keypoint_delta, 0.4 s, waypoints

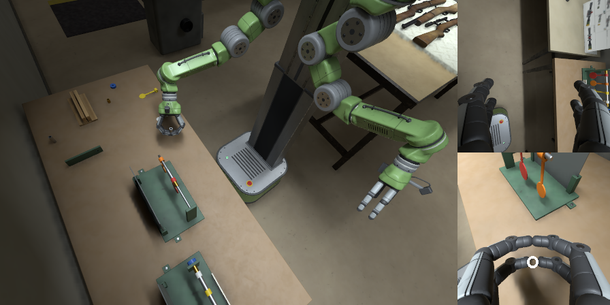R -148 878 585, 5 75 -66, -100 1 -7, 0, tips 19 -8 131, 18 5 130, -18 12 130, -18 -13 131. L 560 687 242, -17 86 -48, -79 -41 -46, 126, tips 18 74 147, 18 -74 147, -18 -74 147, -18 74 147. Base. Camera 948, 10 86 50, 99 -12 0

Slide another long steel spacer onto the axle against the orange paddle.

R489481493490467469493479481t500502499i500497498m500497498r500504498 L500500500 B500500500
